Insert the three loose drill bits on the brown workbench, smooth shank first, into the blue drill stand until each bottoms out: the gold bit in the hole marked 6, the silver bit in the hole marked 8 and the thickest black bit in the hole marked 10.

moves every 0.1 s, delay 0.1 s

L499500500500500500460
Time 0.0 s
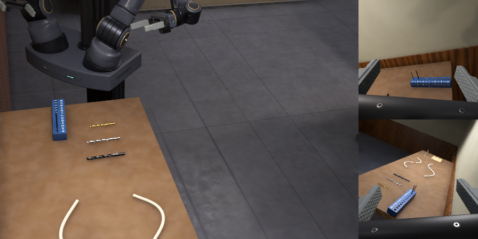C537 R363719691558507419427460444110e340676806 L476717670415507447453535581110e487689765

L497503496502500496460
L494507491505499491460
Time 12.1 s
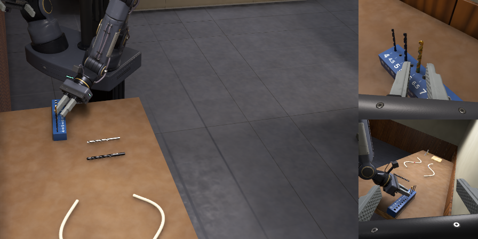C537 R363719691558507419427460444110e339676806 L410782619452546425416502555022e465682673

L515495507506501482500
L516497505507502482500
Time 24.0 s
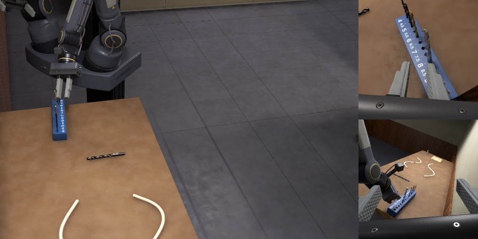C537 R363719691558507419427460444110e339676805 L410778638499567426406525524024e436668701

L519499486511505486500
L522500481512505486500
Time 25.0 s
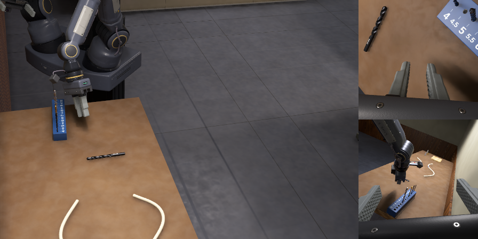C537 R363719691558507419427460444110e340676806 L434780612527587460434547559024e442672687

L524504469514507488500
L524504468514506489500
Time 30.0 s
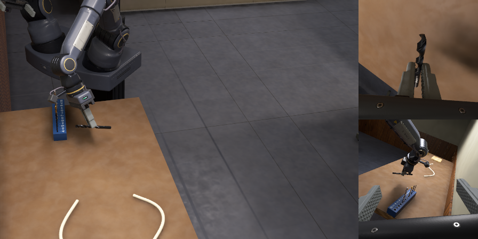C537 R363719691558507419427460444110e340675806 L442776598540588475446545571009e444682670

L476487532486492509500
L475488531486493510500
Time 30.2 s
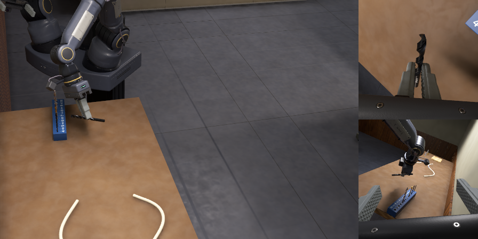C537 R363719691558507419427460444110e340675806 L436773605536588467438548562009e446677678

L475488532486493510500
L475487533486492510500
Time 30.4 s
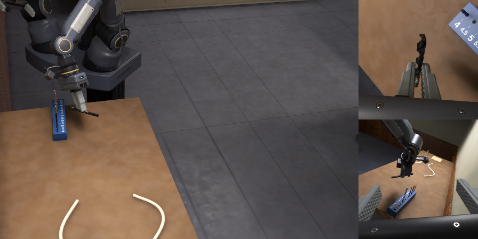C537 R363719691558507419427460444110e339675805 L431770612531586459432550554009e448673684

L475489532487492511500
L475490531487493512500
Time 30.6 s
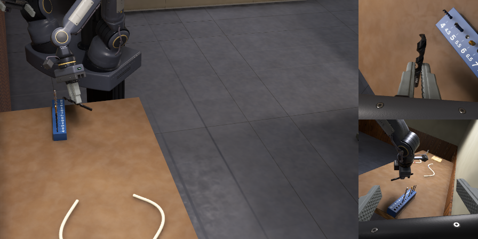C537 R363719691558507419427460444110e339675805 L425768619527584452425549544009e451671691

L475490531487493512500
L475491531487493512500
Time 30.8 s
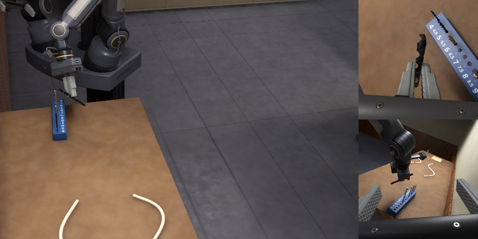C537 R363719691558507419427460444110e339675805 L420766625521581445419546536009e453669695

L476493530487493512500
L478495528487494513500
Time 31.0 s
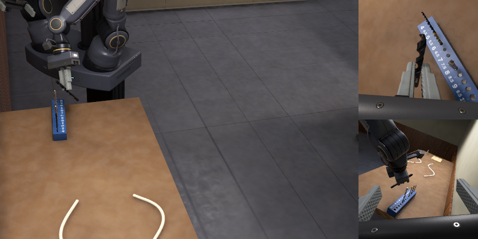C537 R363719691558507419427460444110e339675805 L414764632517577438413541527009e455668699

L480497525488495514500
L481499522489495514500
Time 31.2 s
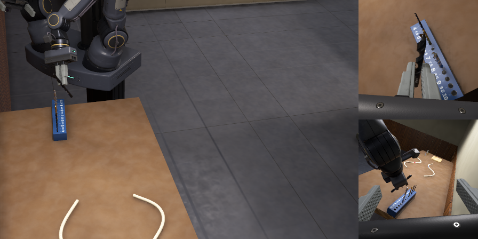C537 R363719691558507419427460444110e339675805 L409763638512572431408534520009e455668700

L483502519489495515500
L486504515489495516500
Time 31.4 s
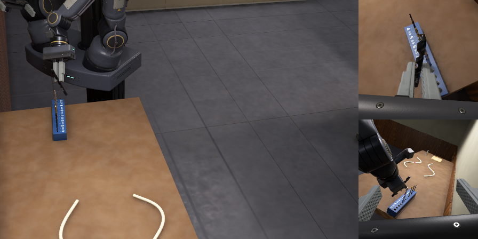C537 R363719691558507419427460444110e339675805 L405763643507567426404525514009e454667701

L489506512489496515500
L491508510490497515500
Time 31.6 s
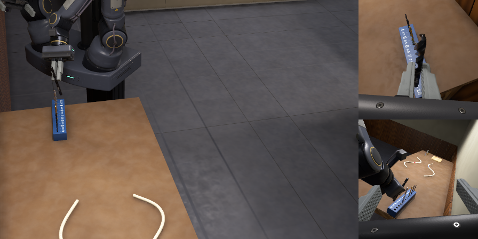C537 R363719691558507419427460444110e339675805 L402764646502561421402515509009e450667701

L495510506493498512500
L498512503496498508500
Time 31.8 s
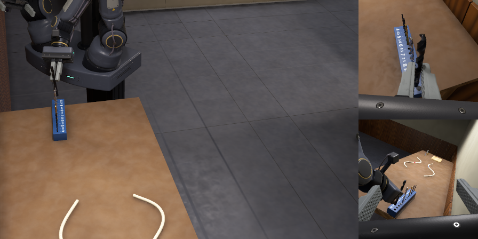C537 R363719691558507419427460444110e339675805 L400766648497555417400505506009e445667701

L500510501
L501507500
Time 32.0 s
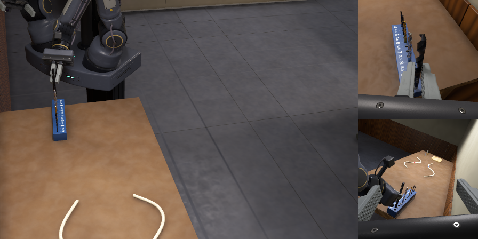C537 R363719691558507419427460444110e339675805 L400769648496553415400501505009e439668700

hold
hold
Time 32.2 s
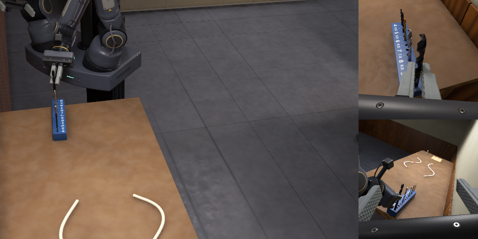C537 R362719691558507419427460444110e339675806 L400770648496553415400501505009e437668699

L501500501499500501500
hold
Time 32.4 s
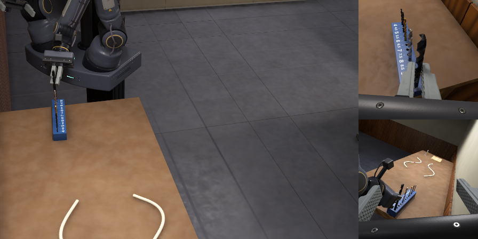C537 R363719691558507419427460444110e339675805 L400770648496553415400500505009e437668699

hold
hold
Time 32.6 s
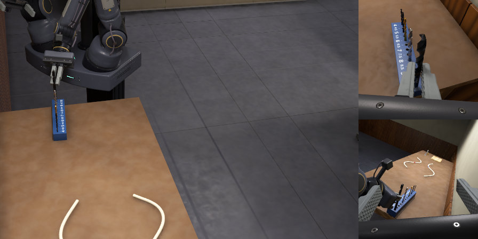C537 R363719691558507419427460444110e339675805 L400770648496553415400500505009e436669699

hold
hold
L501500500
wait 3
L501501500
L501502500
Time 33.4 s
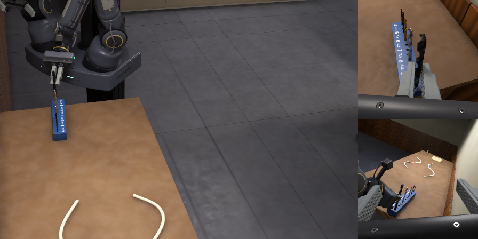C537 R363719691558507419427460444110e339675805 L400770648496553415400500505009e436669698

L501503501
L500503501
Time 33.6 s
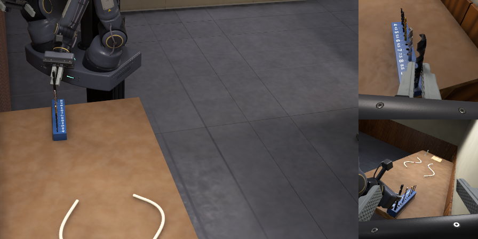C537 R363719691558507419427460444110e339675805 L400771648496553415400500505009e435669698

L500503501
L501503500
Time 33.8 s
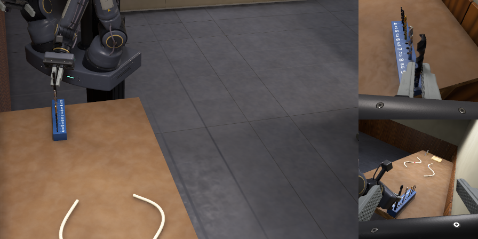C537 R363719691558507419427460444110e339675805 L400772648496553415400500505009e434669698

L501503501e496500502
L501501501
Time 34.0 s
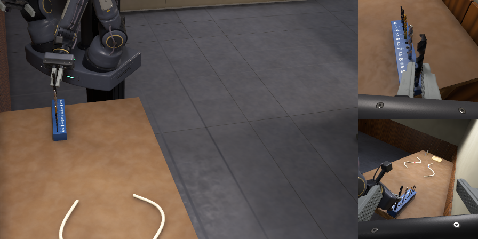C537 R363719691558507419427460444110e339675805 L400773648496553415400500505009e433669697

hold
hold
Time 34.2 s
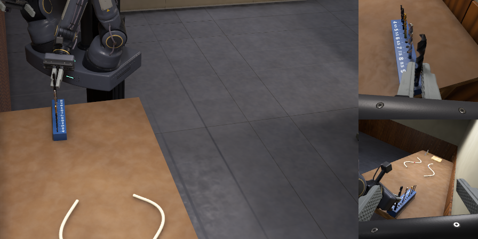C537 R362719691558507419427460444110e340676806 L400773648496552415400500505009e432670698

L501504501
L501508501
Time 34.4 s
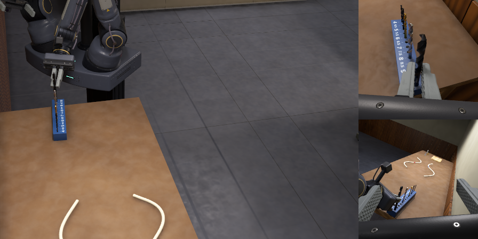C537 R363719691558507419427460444110e340676806 L400773648496552415400500505009e432670698

L500510501
L500509501
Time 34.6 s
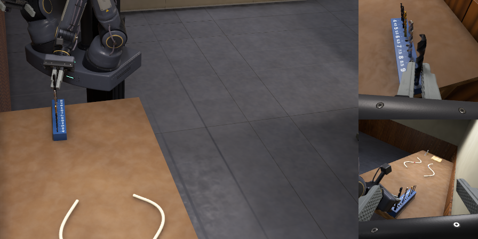C537 R363719691558507419427460444110e340676806 L400775648496552415400500505009e429670697

L501507501
L501505501501500500500
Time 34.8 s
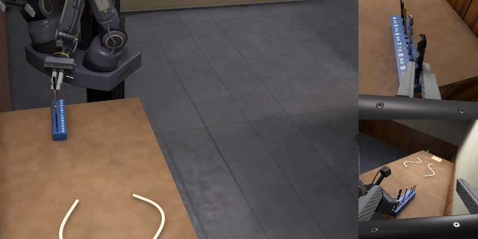C537 R363719691558507419427460444110e340676806 L400777648496552415400500505009e426672696

hold
L501502501
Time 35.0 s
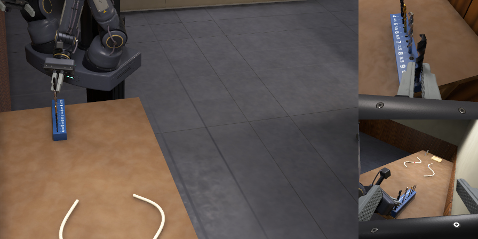C537 R362719691558507419427460444110e340676806 L400778648496552415400500505009e424672695

hold
hold
L501502501501500500515
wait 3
